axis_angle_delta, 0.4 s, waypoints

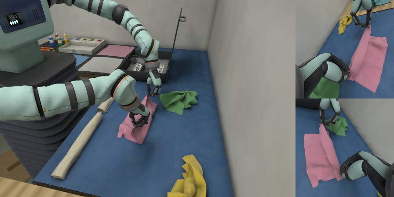R 501 -92 87, -32 0 -95, 82 49 -28, 0, tips 13 37 102, 17 48 104, 3 46 104. L 504 109 87, -33 0 -94, -82 50 29, 0, tips 13 -35 103, 18 -47 105, 3 -45 104. Base. Camera 662 -528 527, -21 79 -58, 97 25 0

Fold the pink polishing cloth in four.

right position: -2.5 0.1 -1.6; rotation: -0.01 1.00 0.00 6.1; thumb: 0.0 0.6 -0.2; index: 0.0 -0.5 -0.2; middle: 0.0 -0.1 0.0
left position: -2.5 0.1 -1.6; rotation: -0.02 1.00 0.00 6.1; thumb: 0.1 -0.8 -0.3; index: -0.1 0.6 -0.3; middle: 0.0 0.0 -0.1
